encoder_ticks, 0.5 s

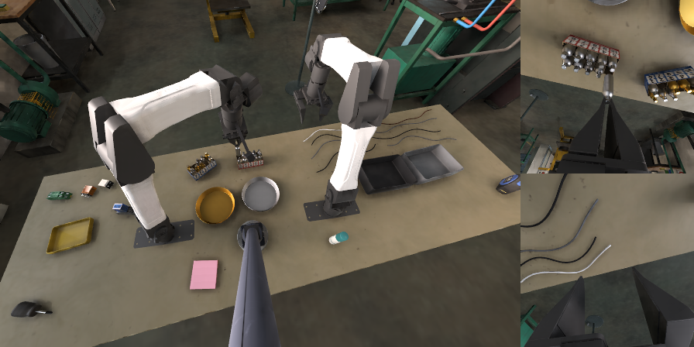R joints 0 26 74 81 89 0, 397 -295 115, -2 2 -100, -1 100 2, 75. L joints 52 19 79 73 107 59, 305 15 131, 33 7 -94, -16 99 2, 7. Camera -95 -10 627, 48 -7 -88, -15 -99 0
2054,2343,2892,2973,3062,2045,75,2636,2269,2943,2876,3271,2721,7

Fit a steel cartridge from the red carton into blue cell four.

2054,2343,2892,2973,3062,2045,75,2541,2112,3066,2910,3276,2743,0
